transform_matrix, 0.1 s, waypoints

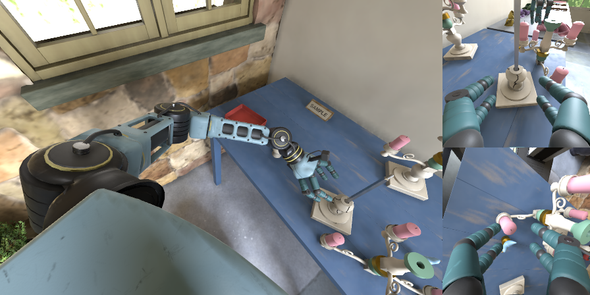R 410 -426 934, -6 36 -93, -15 92 37, 47, tips 19 -32 131, 19 31 131, -19 31 131, -19 -31 131. L 482 -80 917, 6 -87 -49, -100 -7 0, 70, tips 19 43 131, 19 -43 131, -19 -43 131, -19 43 131. Base. Camera 111 43 1422, 46 36 -81, 61 -79 0
right matrix: -0.987 -0.150 -0.055 0.410 -0.160 0.919 0.361 -0.426 -0.003 0.365 -0.931 0.934; gripper: 0.047; thumb: 0.019 -0.032 0.131; index: 0.019 0.031 0.131; middle: -0.019 0.031 0.131; ring: -0.019 -0.031 0.131
left matrix: 0.039 -0.997 0.062 0.482 -0.486 -0.074 -0.871 -0.080 0.873 0.004 -0.487 0.917; gripper: 0.070; thumb: 0.019 0.043 0.131; index: 0.019 -0.043 0.131; middle: -0.019 -0.043 0.131; ring: -0.019 0.043 0.131
base: 0.000 0.000 0.000

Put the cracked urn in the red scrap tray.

right matrix: -0.987 -0.150 -0.059 0.410 -0.162 0.913 0.374 -0.426 -0.002 0.378 -0.926 0.934; ring: -0.019 -0.032 0.131
left matrix: 0.043 -0.997 0.063 0.484 -0.491 -0.076 -0.868 -0.091 0.870 0.006 -0.493 0.912; ring: -0.019 0.044 0.131
